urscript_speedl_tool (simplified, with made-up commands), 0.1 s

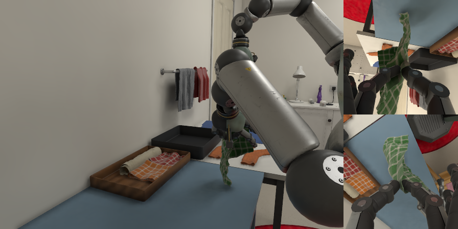R 250 72 904, -4 99 -11, 63 -6 -78, 0, tips 0 -10 146, 23 78 145, 0 7 148, -23 78 145. L 181 213 736, 20 68 70, -97 2 26, 0, tips 0 9 146, 23 -78 145, 0 -7 148, -23 -84 143. Camera 448, 0 19 98, 100 0 0

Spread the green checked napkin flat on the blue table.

right: speedl(in_tool([0.054, 0.041, 0.053, -0.11, -0.06, -0.44]), a=5)
right: rq_move(255)
right: set_thumb([0.000, 0.000, 0.000])
right: set_index([0.000, 0.000, 0.000])
right: set_middle([0.000, 0.000, 0.000])
right: set_ring([0.000, 0.000, 0.000])
left: speedl(in_tool([0.006, -0.027, -0.089, 0.25, 0.46, 0.10]), a=5)
left: rq_move(255)
left: set_thumb([0.000, 0.000, 0.000])
left: set_index([0.000, 0.000, 0.000])
left: set_middle([0.000, 0.000, 0.000])
left: set_ring([0.000, 0.000, 0.000])
